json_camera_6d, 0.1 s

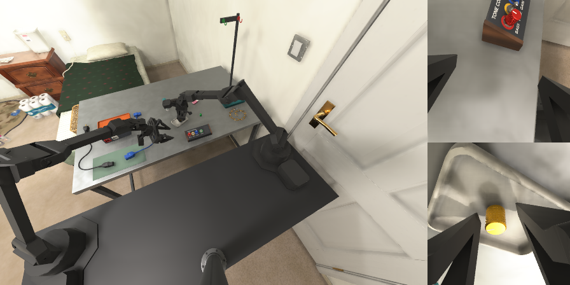R -223 -154 944, -32 51 80, 10 85 -51, 30. L -241 -49 782, 64 15 75, 42 76 -50, 66. Camera 715, 0 -56 -83
{"right": {"position": [-0.223, -0.154, 0.944], "rotation": [0.944, 0.082, 0.321, 0.099, 0.855, -0.510], "gripper": 0.030}, "left": {"position": [-0.241, -0.049, 0.782], "rotation": [0.647, -0.636, -0.421, 0.416, 0.757, -0.504], "gripper": 0.066}}

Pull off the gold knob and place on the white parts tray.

{"right": {"position": [-0.219, -0.162, 0.930], "rotation": [0.946, 0.079, 0.315, 0.101, 0.851, -0.515], "gripper": 0.030}, "left": {"position": [-0.241, -0.049, 0.782], "rotation": [0.647, -0.636, -0.420, 0.416, 0.757, -0.504], "gripper": 0.066}}
